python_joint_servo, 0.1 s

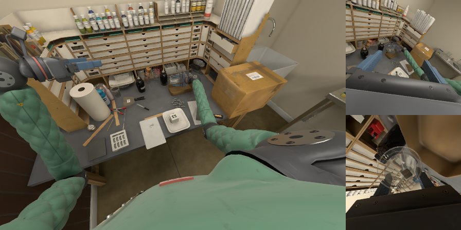R joints 30 14 10 65 -103 70 48, 975 -363 117, 60 75 -29, -58 17 -79, 64. L joints 30 16 -2 138 -113 87 9, 622 109 576, 49 -83 -26, -81 -54 22, 110. Torso joints 849. Camera 133 -28 799, 56 -22 -80, -36 -93 0
right.servo_j([0.517, 0.249, 0.178, 1.134, -1.800, 1.213, 0.829])
right.gripper.move(0.064)
left.servo_j([0.526, 0.278, -0.032, 2.414, -1.973, 1.517, 0.150])
left.gripper.move(0.110)
torso.move(0.849)

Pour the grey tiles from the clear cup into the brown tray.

right.servo_j([0.506, 0.234, 0.200, 1.152, -1.798, 1.189, 0.968])
right.gripper.move(0.063)
